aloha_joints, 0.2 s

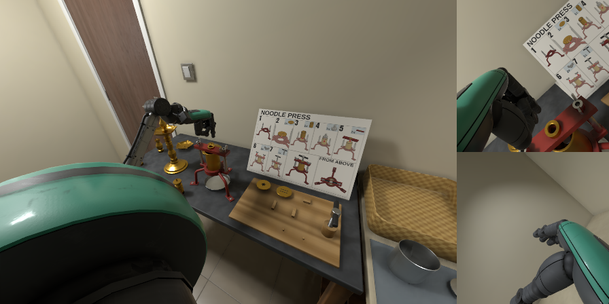R joints 6 14 63 128 87 -63 44, 385 -449 376, 71 70 11, 67 -71 21, 96, tips 15 -12 123, 21 106 124, 4 106 125, -13 107 122, -28 104 102. L joints -12 46 61 113 69 -78 -12, 387 564 243, 33 2 -94, -94 -9 -33, 0, tips 21 -44 80, 17 -48 125, 6 -43 75, -10 -40 66, -22 -39 60. Torso joints 264. Base. Head 52 29. Camera 103 71 519, 49 69 -54, 78 -62 -8
[-0.210, 0.803, 1.066, 1.978, 1.200, -1.356, -0.208, 0.00, 0.021, -0.044, 0.080, 0.017, -0.048, 0.125, 0.006, -0.043, 0.075, -0.010, -0.040, 0.066, -0.022, -0.039, 0.060, 0.107, 0.236, 1.091, 2.239, 1.514, -1.107, 0.773, 1.00, 0.015, -0.012, 0.123, 0.021, 0.106, 0.124, 0.004, 0.106, 0.125, -0.013, 0.107, 0.122, -0.028, 0.104, 0.102, 0.264, 0.000, 0.000, 0.000, 0.901, 0.502]

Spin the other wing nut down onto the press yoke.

[-0.201, 0.824, 1.124, 1.861, 1.247, -1.378, -0.321, 0.00, 0.021, -0.044, 0.080, 0.017, -0.048, 0.125, 0.006, -0.043, 0.075, -0.010, -0.041, 0.066, -0.023, -0.039, 0.060, 0.107, 0.236, 1.091, 2.239, 1.514, -1.107, 0.773, 1.00, 0.015, -0.012, 0.123, 0.021, 0.106, 0.124, 0.004, 0.106, 0.125, -0.013, 0.107, 0.122, -0.028, 0.104, 0.102, 0.264, 0.000, 0.000, 0.000, 0.900, 0.503]
